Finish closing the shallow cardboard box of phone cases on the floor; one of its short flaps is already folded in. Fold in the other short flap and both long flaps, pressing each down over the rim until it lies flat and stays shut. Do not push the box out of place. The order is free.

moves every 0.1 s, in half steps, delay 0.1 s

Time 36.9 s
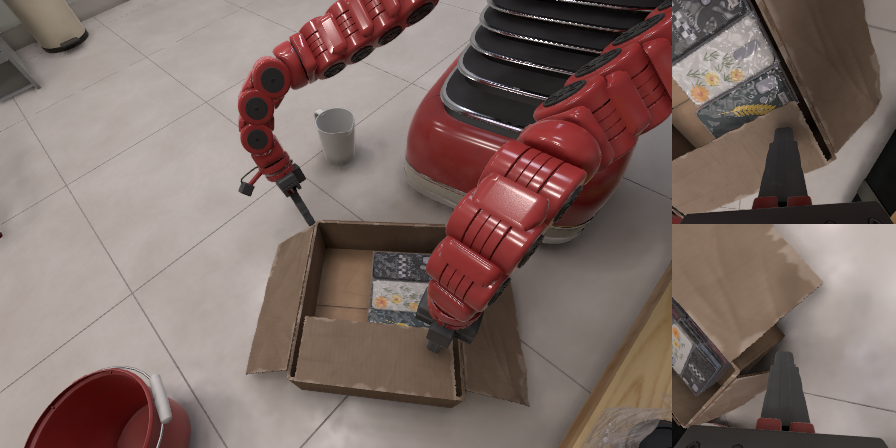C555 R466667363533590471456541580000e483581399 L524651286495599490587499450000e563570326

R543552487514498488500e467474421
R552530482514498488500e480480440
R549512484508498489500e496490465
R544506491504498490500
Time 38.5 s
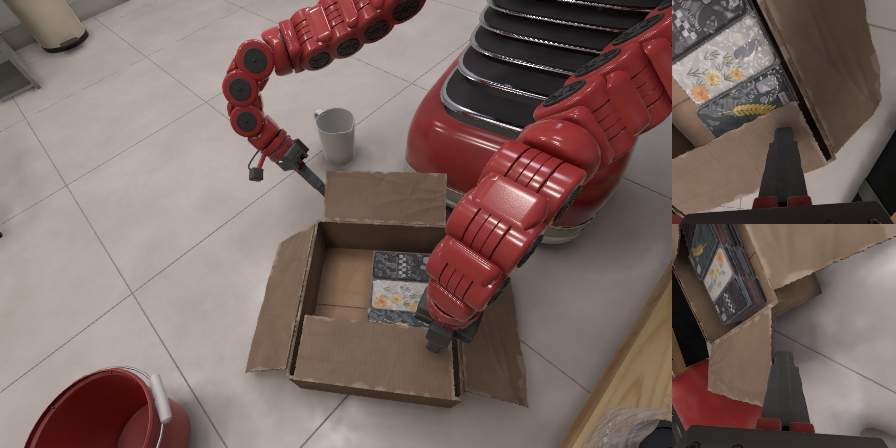C555 R479646370557578475441560553000e480576409 L524651286494599490587500450000e563570326

R502440403507478507500e494434381
R502460393510480504500
R503486387510484500500
R509512390510486502500
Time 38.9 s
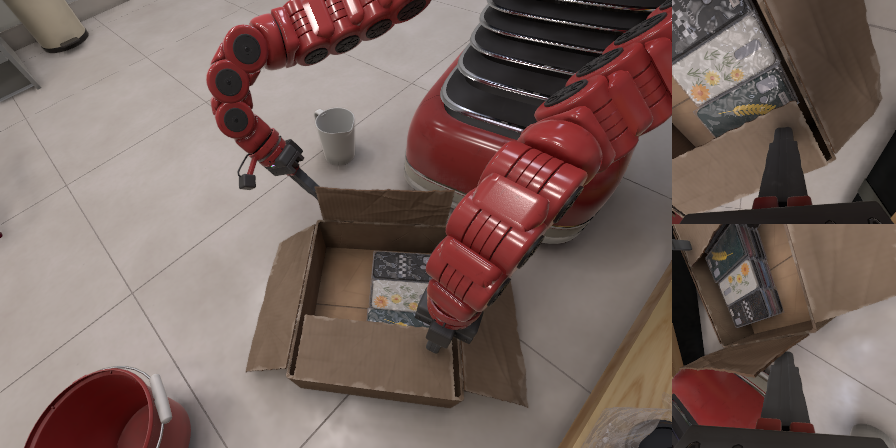C555 R479637355556581485432556548000e479566388 L524651286494599490587500450000e563570326

R508534406505488509500e502456367 L500516502
R505552424501494520500e524478407
R503558448496498526500e541504450
R501560468494502525500e550522482 L502516500
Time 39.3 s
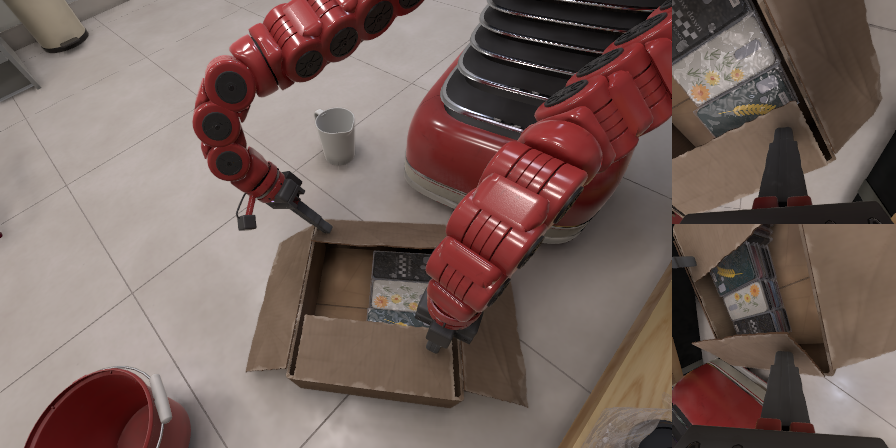C555 R480642339554584490427552545000e480561369 L524651286494599490587500450000e563570326

R499552484495504519500e540528501
R497542491496504513500
R497526495
hold
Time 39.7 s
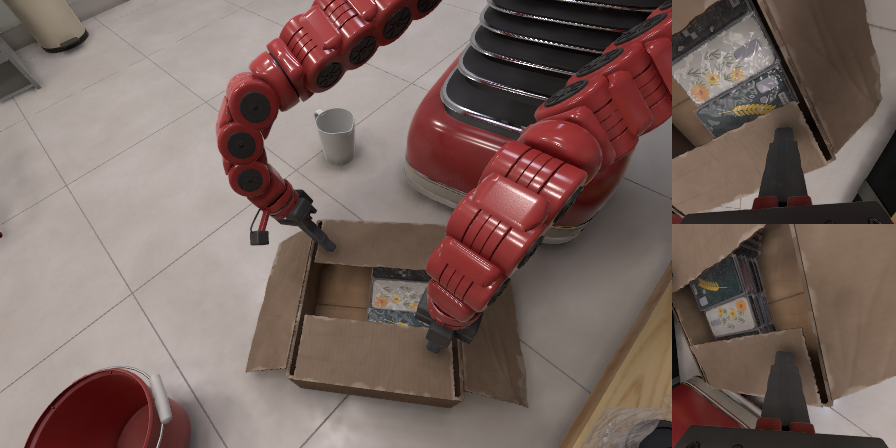C555 R480650336545588487423546545000e485564369 L524651286494599490587500450000e563570326

R498510498499502504500 L500516502
hold
hold
L502516502
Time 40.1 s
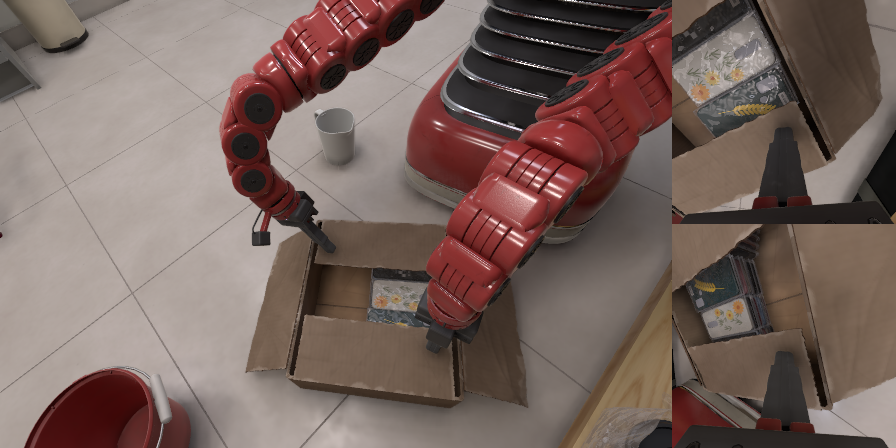C555 R480651336544589487423545545000e486565369 L524651286494599490587500450000e563570325

R500508498
hold
hold
hold
R503500505495506503500e516522535
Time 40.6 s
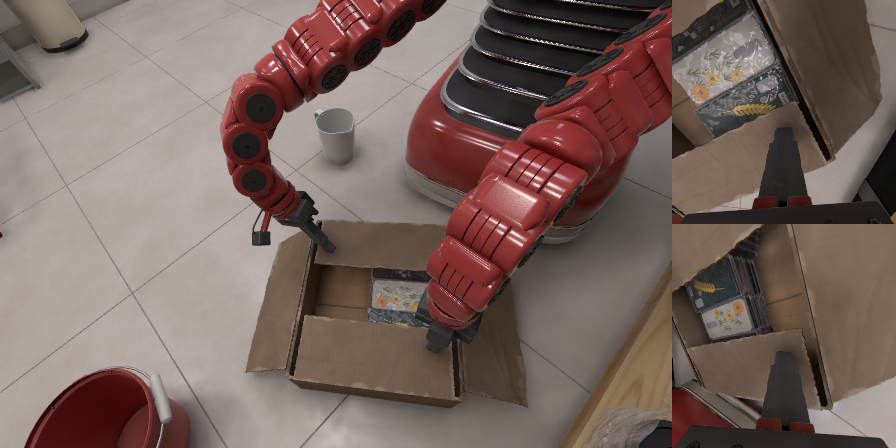C555 R480651336544589487423545545000e486565369 L524651286494599489587500450000e563570326

R502484511490510509500e526532575
R505468517488510512500e526532610
R508456522488508512500e513520624 L502516500
R504450537485508514500
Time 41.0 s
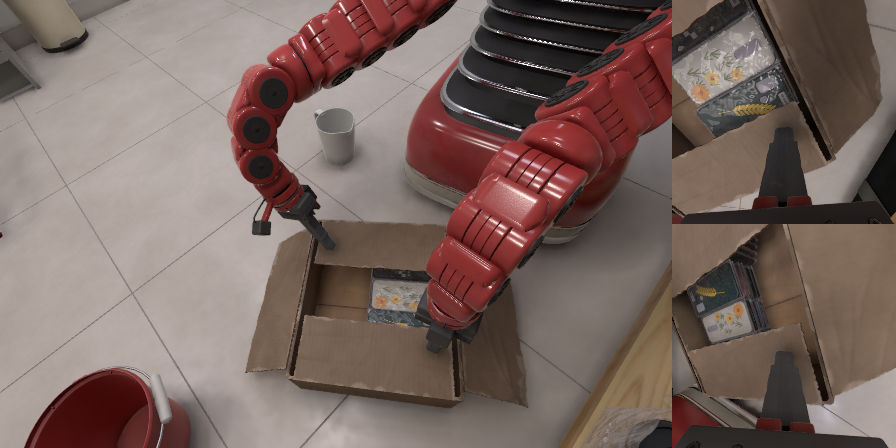C555 R480647338537591480423542548000e489569383 L524651286494599490587500450000e563570326

R494456558483512515500
R476476583479516517500 L502516502
R457502598477518516500e499522672
R438534601475520518500e515548653
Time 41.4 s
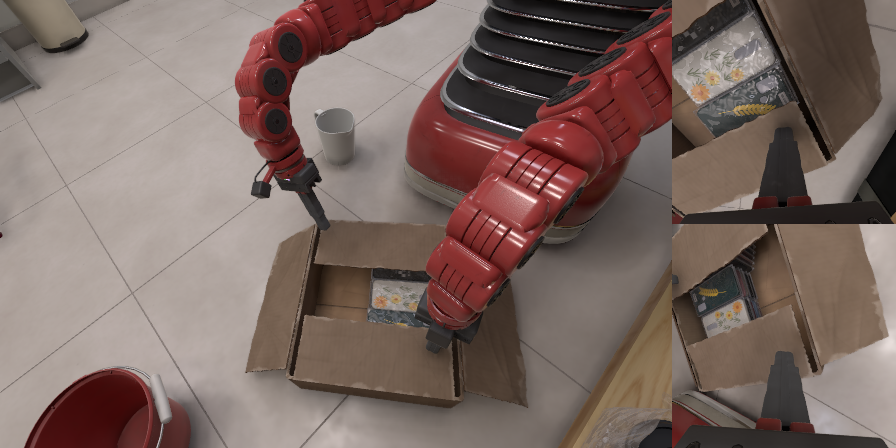C555 R476642349526591468422539549000e488569409 L524651286494599490587500450000e563569325

R425560593474522520500e529566627
R426586579474522522500e538576596
R428606563474522524500e544580566
R433620545473524526500e543584536
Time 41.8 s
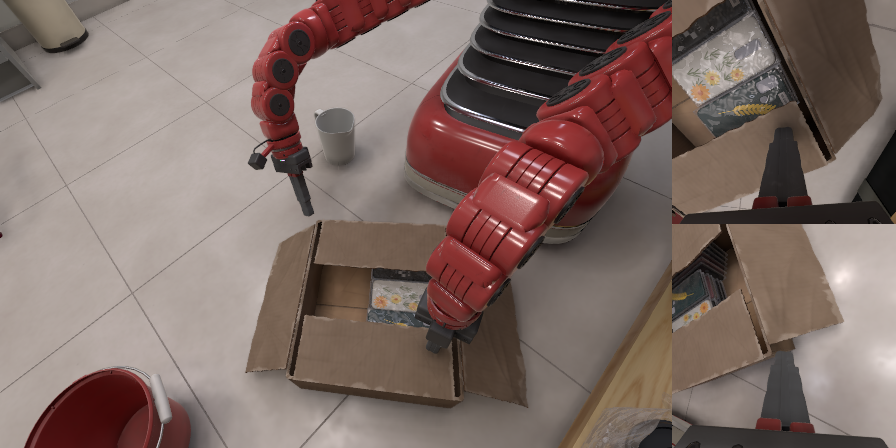C555 R465654362511587453424538553000e493581426 L524651286494599490587500450000e563569325

R433628527473524526500e540588503 L502516500
R443616502475522526500e535580475
R456590474478518525500
R470558452483514519500
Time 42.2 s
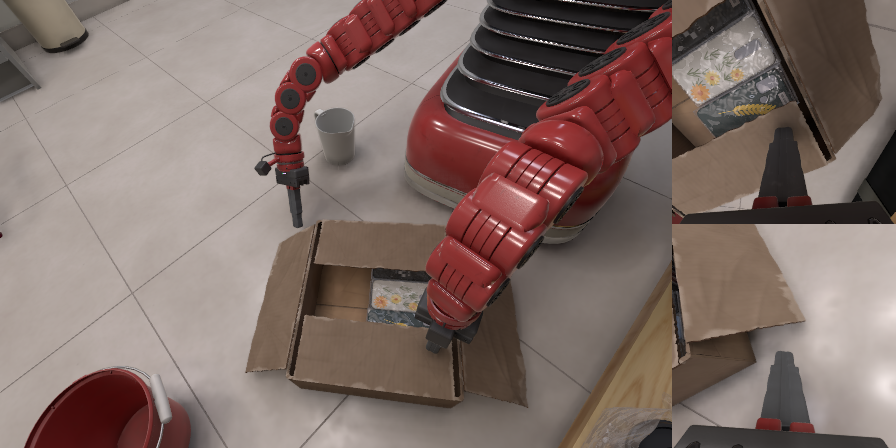C555 R455673364494579440426537556000e498594424 L524651286494599490587500450000e563569325

R481530442488508512500 L502516502
R483510444493504505500
R487500455496500501500
R481488468496498497500
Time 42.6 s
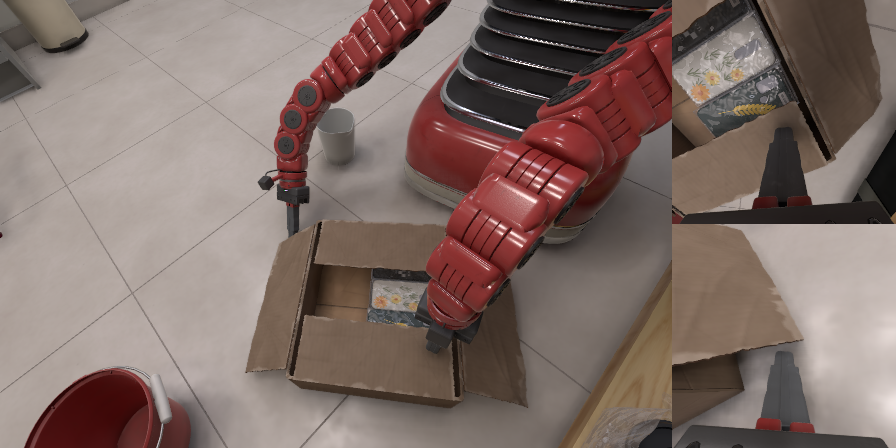C555 R452677355489575435426537556000e497596416 L524651286494599490587500450000e563569325

R472472483496498497500
R468458497497498495500
R463444502497498495500
R461426503496498497500
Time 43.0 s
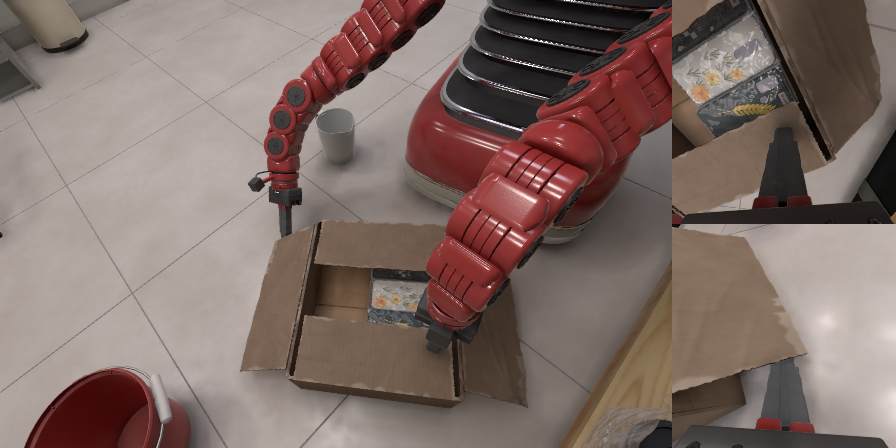C555 R447671354491574433426540554000e492593413 L524651286494599490587500450000e563569325

R465410502494498497500
R479394503
R492382499496498497500
R513380496
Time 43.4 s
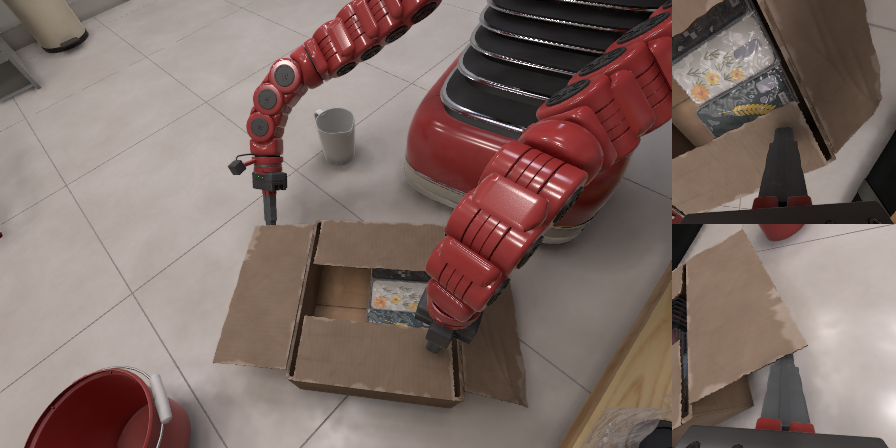C555 R442656354492573432426541553000e490587420 L524651286494599489587500450000e563569325

R536384494501498496500
R555390489
R571400488505500497500
R586410484504500499500e527462545
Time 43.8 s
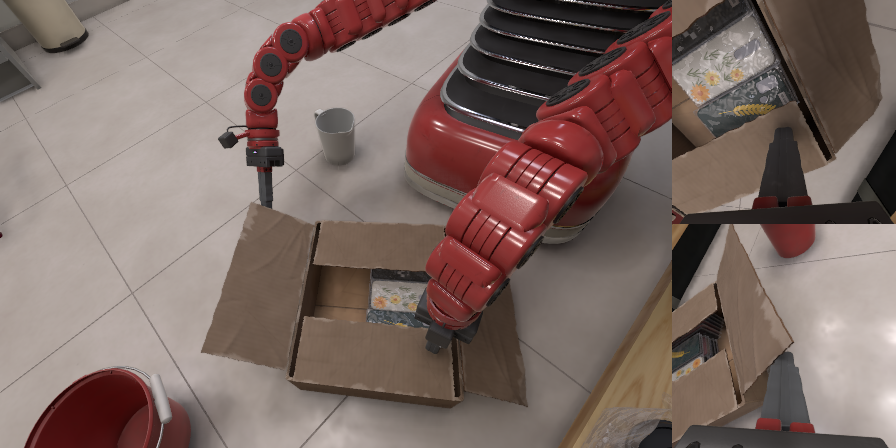C555 R449638353492574433426541554000e492579430 L524651286494599489587500450000e563569325

R596422482506500499500e535476532
R603436477506500499500e539488521 L504516503500502500500e502510500
R610452474506500499500e545500508
R612472472506500499500e546504502
